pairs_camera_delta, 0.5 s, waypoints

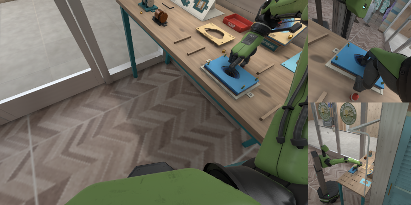R 351 -140 561, 9 62 78, -86 45 -26, 25, tips 15 19 107, 17 73 107, 6 45 63, -10 43 55. Base. Head -8 58. Camera 421, 0 -53 -85

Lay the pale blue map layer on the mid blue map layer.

position x=-1 y=-19 z=-30 rotation rx=-0.9 ry=-0.8 rz=+0.6 grip=-1 thumb thumb_x=+1 thumb_y=+1 thumb_z=-1 index index_x=+0 index_y=+0 index_z=+0 middle middle_x=+0 middle_y=-2 middle_z=+7 ring ring_x=+0 ring_y=-2 ring_z=+8 | base forward=+0 left=+0 turn_left=+0.0
